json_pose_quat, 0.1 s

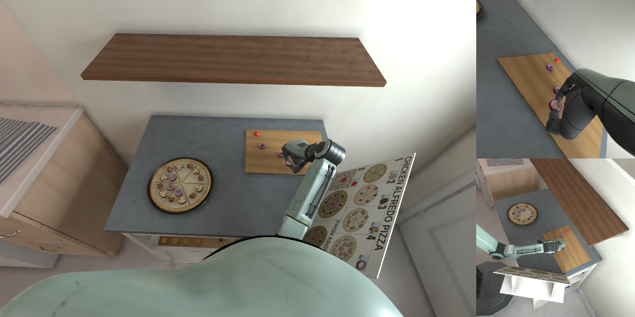R 655 59 33, 3 2 -100, 69 73 3, 12, tips 22 34 128, 23 77 131, 8 52 81, -13 49 72. Base. Head 26 54. Camera 96 32 772, 53 26 -81, 44 -90 0
{"arm": {"position": [0.655, 0.059, 0.033], "rotation": [0.008, 0.370, 0.929, 0.015], "gripper": 0.012, "thumb": [0.022, 0.034, 0.128], "index": [0.023, 0.077, 0.131], "middle": [0.008, 0.052, 0.081], "ring": [-0.013, 0.049, 0.072]}, "base": [0.000, 0.000, 0.000], "head": [0.455, 0.937]}

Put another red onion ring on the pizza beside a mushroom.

{"arm": {"position": [0.655, 0.059, 0.043], "rotation": [0.007, 0.370, 0.929, 0.015], "gripper": 0.009, "thumb": [0.022, 0.035, 0.127], "index": [0.024, 0.074, 0.130], "middle": [0.008, 0.052, 0.080], "ring": [-0.013, 0.050, 0.072]}}
